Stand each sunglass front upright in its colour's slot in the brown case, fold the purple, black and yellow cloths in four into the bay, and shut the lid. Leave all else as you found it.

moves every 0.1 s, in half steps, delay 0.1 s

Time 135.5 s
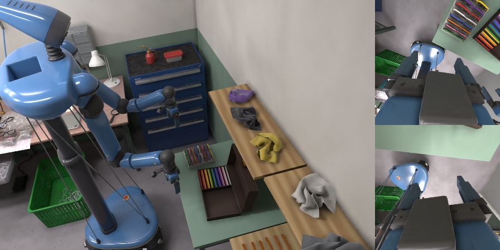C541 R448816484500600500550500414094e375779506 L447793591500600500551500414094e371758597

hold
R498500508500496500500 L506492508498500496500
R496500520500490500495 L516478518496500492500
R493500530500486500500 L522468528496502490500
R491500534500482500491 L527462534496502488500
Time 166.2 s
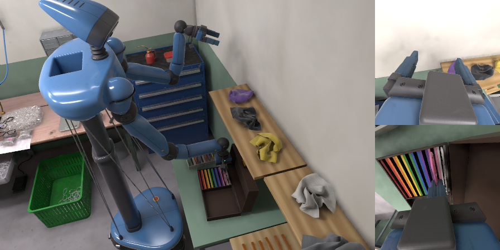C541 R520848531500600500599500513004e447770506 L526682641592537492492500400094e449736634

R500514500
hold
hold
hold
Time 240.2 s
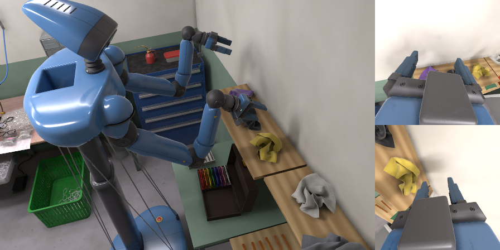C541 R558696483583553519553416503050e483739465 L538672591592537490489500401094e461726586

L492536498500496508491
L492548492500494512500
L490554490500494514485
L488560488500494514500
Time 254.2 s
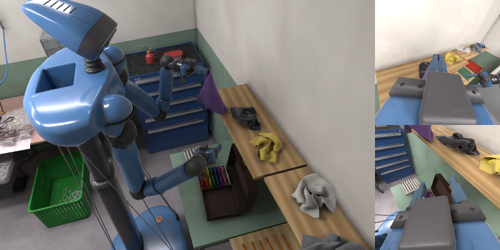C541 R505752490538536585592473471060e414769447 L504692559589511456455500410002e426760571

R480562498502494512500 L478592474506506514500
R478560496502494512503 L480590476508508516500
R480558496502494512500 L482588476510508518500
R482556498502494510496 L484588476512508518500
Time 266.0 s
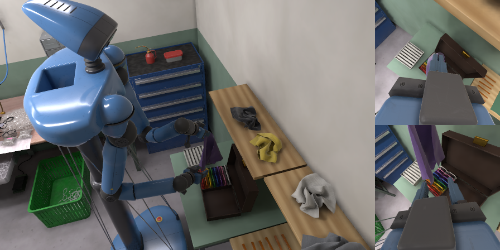C541 R489802497545550574586500448051e385763442 L501763528553571547567500425002e414765537

hold
hold
hold
hold
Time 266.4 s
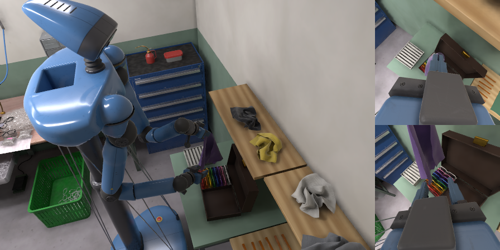C541 R489802497545550574586500448051e385763442 L501763528553571547567500425002e414765537

hold
hold
hold
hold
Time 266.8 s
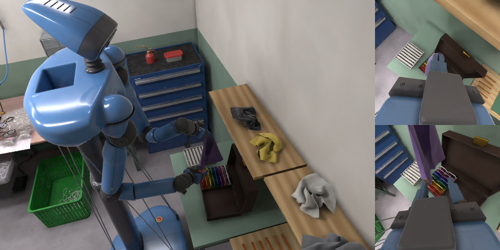C541 R489802497545550574586500448051e385763442 L501763528553571547567500425002e414765537

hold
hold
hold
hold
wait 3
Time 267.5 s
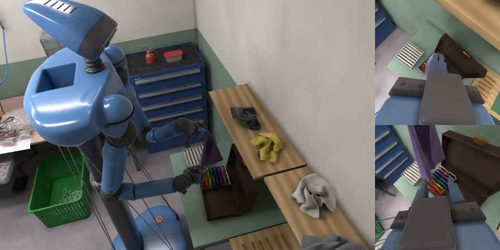C541 R489802497545550574586500448051e385763442 L501763528553571547567500425002e414765537

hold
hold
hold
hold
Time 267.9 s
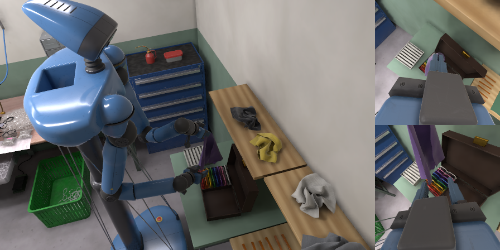C541 R489802497545550574586500449051e385763442 L501763528553571547567500425002e414765537

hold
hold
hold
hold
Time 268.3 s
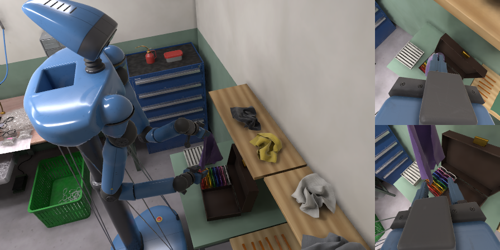C541 R489802497545550574586500448051e385763442 L501763528553571547567500425002e414765537

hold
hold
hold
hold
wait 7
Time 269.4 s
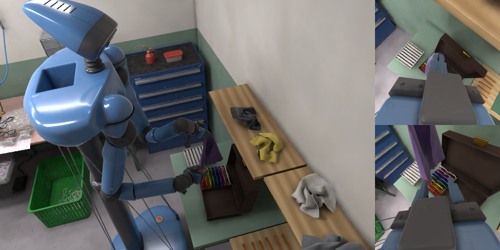C541 R489802497545550574586500448051e385763442 L501763528553571547567500425002e414765537

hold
R502502508502502498496
R504504518506506496500
R506506522508506496500
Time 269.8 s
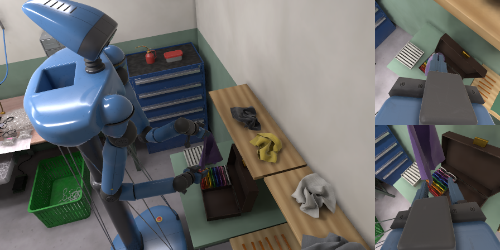C541 R490802498546549574585499447051e385763441 L501763528553571547567500425002e414765537

R510508524508508494500
R512506526510510494500
R514508528510510494496
R517508530510510492500
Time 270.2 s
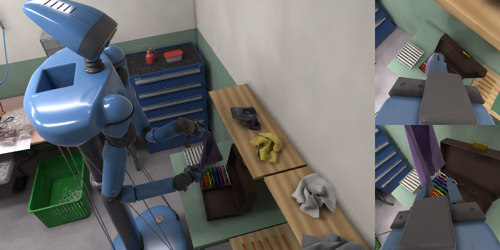C541 R492804504553541574581500442043e386763437 L501763528553571547567500425002e414765537

R519506532512510492496
R521506530510508492500
R520506528508506494496
R520506528
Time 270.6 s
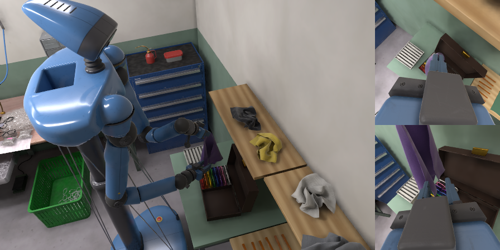C541 R497805511560532573577500437035e391764434 L501763528553571547567500425002e414765537

R520506526502502500496
R520506524500500500500
R518506522
R516504518
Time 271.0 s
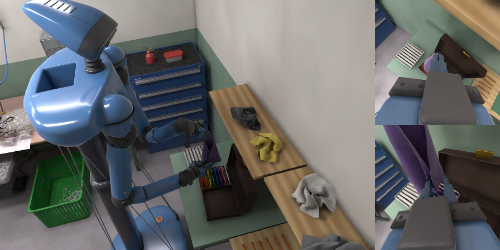C541 R502807517561531573577500436031e399767436 L501763528553571547567500425002e414765537

R512506514
hold
R500500502500500500503
R500500500500500500503
